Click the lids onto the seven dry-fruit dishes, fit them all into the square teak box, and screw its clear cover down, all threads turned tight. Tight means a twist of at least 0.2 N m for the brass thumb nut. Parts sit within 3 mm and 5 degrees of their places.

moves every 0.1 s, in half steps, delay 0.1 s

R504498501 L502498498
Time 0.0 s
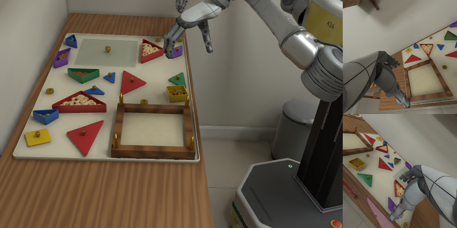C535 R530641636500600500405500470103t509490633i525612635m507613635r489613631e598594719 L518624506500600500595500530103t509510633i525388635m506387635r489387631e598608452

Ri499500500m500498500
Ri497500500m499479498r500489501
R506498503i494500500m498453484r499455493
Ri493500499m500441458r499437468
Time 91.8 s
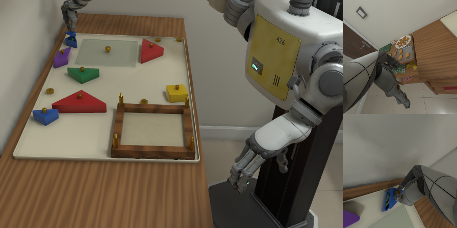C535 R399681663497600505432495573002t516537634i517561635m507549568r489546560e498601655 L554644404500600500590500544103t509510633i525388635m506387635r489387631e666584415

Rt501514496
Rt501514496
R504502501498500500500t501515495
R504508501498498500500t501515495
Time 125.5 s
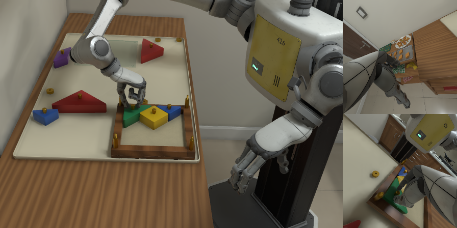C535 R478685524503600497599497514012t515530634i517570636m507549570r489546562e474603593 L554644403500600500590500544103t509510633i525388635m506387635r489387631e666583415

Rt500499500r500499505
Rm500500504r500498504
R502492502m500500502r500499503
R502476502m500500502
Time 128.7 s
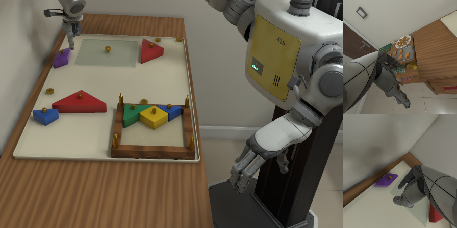C535 R411672606502600499472501596013t515530635i517572636m506547580r489544571e485591628 L554644403500600500590500544103t509510633i525388635m506387635r489387631e666584415

R453520561500464502500
R459530554500468502500
R467536539499474504500
R482536523499484504500
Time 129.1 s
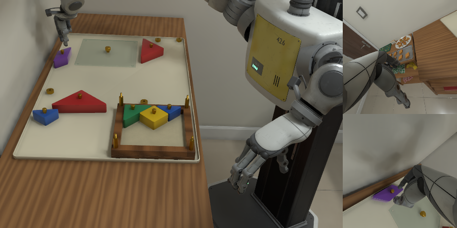C535 R400676619501600500448501585013t515530635i517572636m506547580r489544571e486595635 L554644403500600500590500544103t509510633i525388635m506387635r489387631e666584415

R494528511
R501514504
hold
R502498500
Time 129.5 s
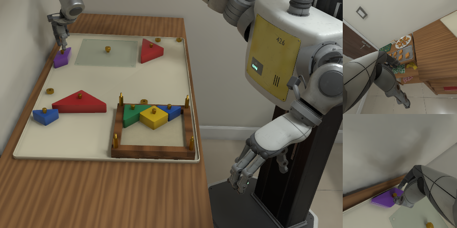C535 R398683623500600500442500582013t515530635i517572636m506547580r489544571e486598636 L554644403500600500590500544103t509510633i525388635m506387635r489387631e666584415

hold
R502502498
R502512498
R502520500t501504500i500496500
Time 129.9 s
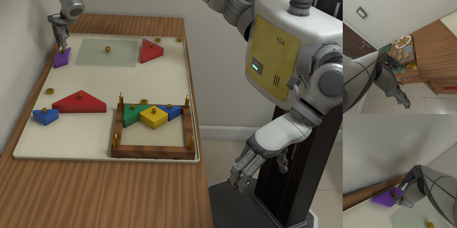C535 R398683622500600500442500582013t515530635i517572636m506547580r489544571e486598636 L554644403500600500590500544103t509510633i525388635m506387635r489387631e666584415

R504522501t501507500i500494500
R504518501i500494500
R502510500t501506500i500493500
Ri501493500
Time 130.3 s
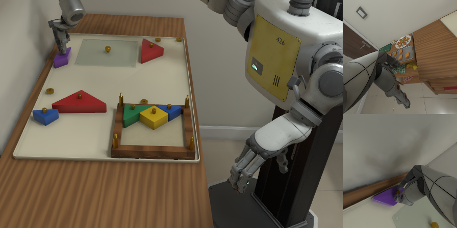C535 R398688622500600500442500582005t516536635i517567636m506547580r489544571e485600636 L554644403500600500590500544103t509510633i525388635m506387635r489387631e666584415

Rt500500499i501493500
Rt501504499i501496499
Rt501509497i501492497m500500498r500500499
Rt502515495i502489495m501500496r500500497
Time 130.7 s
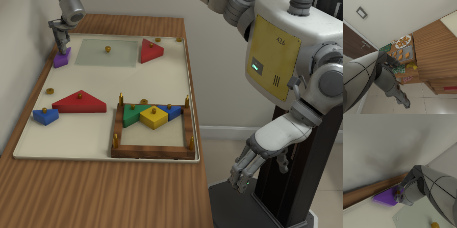C535 R398688622500600500442500582002t516536635i517563636m506547580r489544571e485601636 L554644403500600500590500544103t509510633i525388635m506387635r489387631e666584415

Rt502516495i502487495
R504496501t502515495m500500497r500500497
R504490501t502514496m500500497r500500497
R502486500t502514496m500500497r500500497
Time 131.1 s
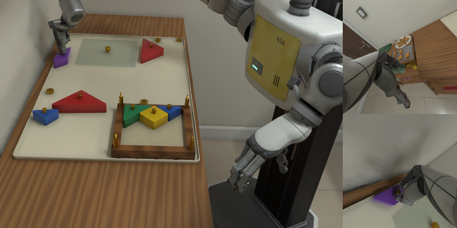C535 R398688622500600500442500582001t517538634i518563636m507547576r489544568e485601636 L554644403500600500590500544103t509510633i525388635m506387635r489387631e666584415

R502480500t502514496m500500497r500500497
R502480500t502514496m500500497r500501497
R502486500
Rt502513496i502486495m500500497r500501497
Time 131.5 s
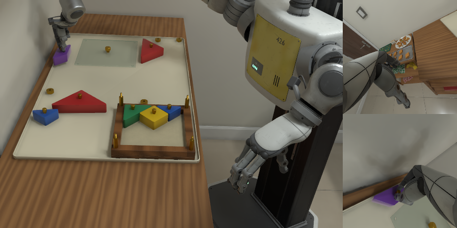C535 R398685622500600500442500582001t516538634i518563636m507547572r489544564e486599636 L554644403500600500590500544103t509510633i525388635m506387635r489387631e666584415

hold
Rt502514495m500500497r500501498
hold
hold
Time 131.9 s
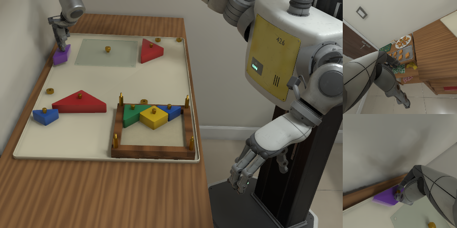C535 R398685622500600500442500582001t517538634i518563636m507547569r489545561e486599636 L554644403500600500590500544103t509510633i525388635m506387635r489387631e666584415

R504496499t502513496m500501499r500501499
hold
hold
R502478498
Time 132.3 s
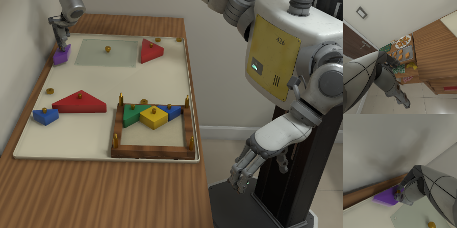C535 R398685622500600500442500582001t516538634i518563636m507548568r489546560e486599636 L554644403500600500590500544103t509510633i525388635m506387635r489387631e666584415

R505458495
R513444484e507472497
R521440471e509466495
R531444458
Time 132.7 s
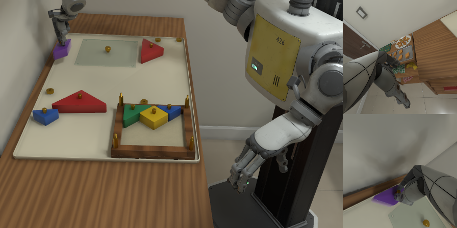C535 R400676620500600500442500582001t516538634i518563636m507548568r489546560e487595637 L554644404500600500590500544103t509510633i525388635m506387635r489387631e666583415

R539454446
R543464434
R548472427
R553480422
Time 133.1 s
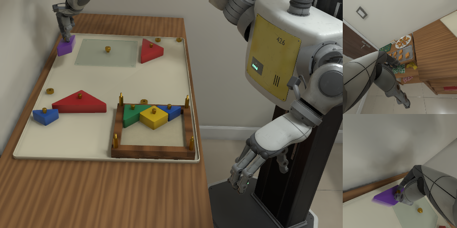C535 R408667607499600500442500582001t516538634i518563636m507548568r489546560e490589637 L554644403500600500590500544103t509510633i525388635m506387635r489387631e666583415

R556486418
R559492414e488480460
R559494410500498498500
R562496409
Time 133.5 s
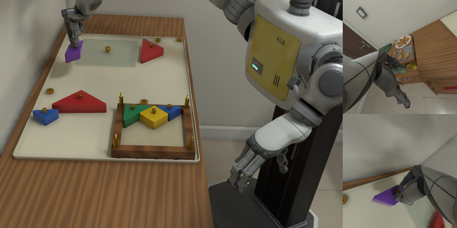C535 R420665589499600500442500581001t516538634i518563636m507548568r489546560e489584631 L554644403500600500590500544103t509510633i525388635m506387635r489387631e666583415

R564498407
R564500407
R562500409
R562498409500500500500e484490424
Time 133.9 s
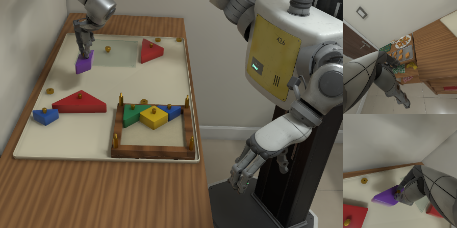C535 R433664569499600500442499581001t516538634i518563636m507548568r489546560e486581621 L554644403500600500590500544103t509510633i525388635m506387635r489387631e666583415

R562498409e487488421
R564498409500500498500e489492421
R561498411
R561498411
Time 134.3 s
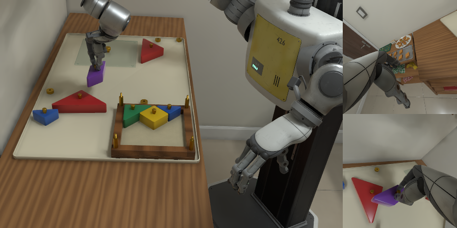C535 R447664548499600501442499581001t516538634i518563636m507548568r489546560e483579605 L554644403500600500590500544103t509510633i525388635m506387635r489387631e666583415

R561498411
R561498413
R559498412
R559500414500498500500e511502411
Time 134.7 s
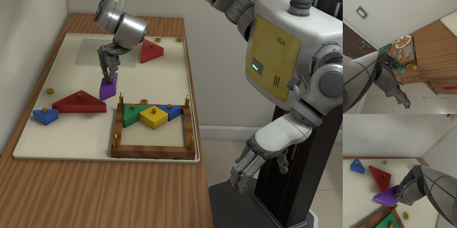C535 R460664528499600501442499581001t516538634i518563636m507548568r489546560e482579587 L554644403500600500590500544103t509510633i525388635m506387635r489387631e666583415

R558502418
R553506422
R548512429
R542520440
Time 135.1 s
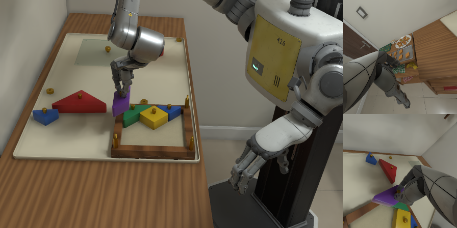C535 R472666510499600502441498581001t516538634i518563636m507548568r489546560e485580568 L554644403500600500590500544103t509510633i525388635m506387635r489387631e666584415

R536528451
R523530469
R510526487
R504514501
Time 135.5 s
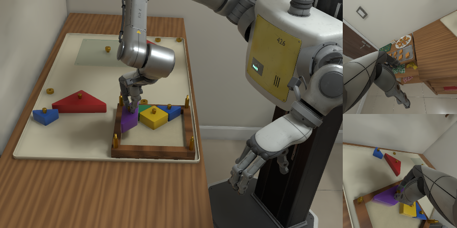C535 R478672500499600502441498581001t516538634i518563636m507548568r489546560e487585555 L554644403500600500590500544103t509510633i525388635m506387635r489387631e666584415

hold
hold
hold
R500498502
hold
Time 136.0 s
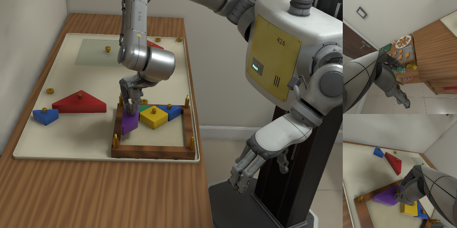C535 R478673500499600501441499581001t516538634i518563636m507548568r489546560e487586555 L554644403500600500590500544103t509510633i525388635m506387635r489387631e666584415

R499498504
R499498506
R499498504
hold
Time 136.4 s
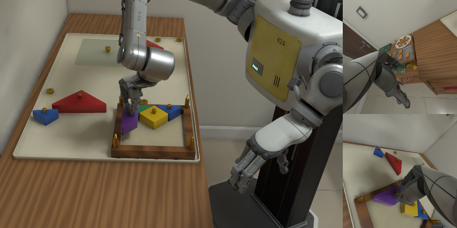C535 R478674500499600501441499581001t516538634i518563636m507548568r489546560e487587555 L554644403500600500590500544103t509510633i525388635m506387635r489387631e666584415

hold
R501508504
R501520504500502502500
R501526504
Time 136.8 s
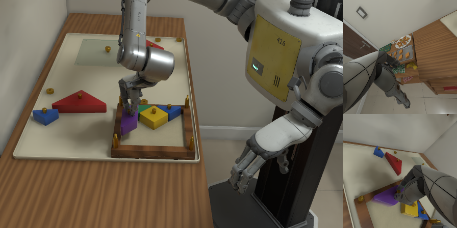C535 R478674500499600501441499581001t516538634i518563636m507548568r489546560e487587555 L554644403500600500590500544103t509510633i525388635m506387635r489387631e666584415

R499526504
R501524504t504514496
R502520502
R502510502
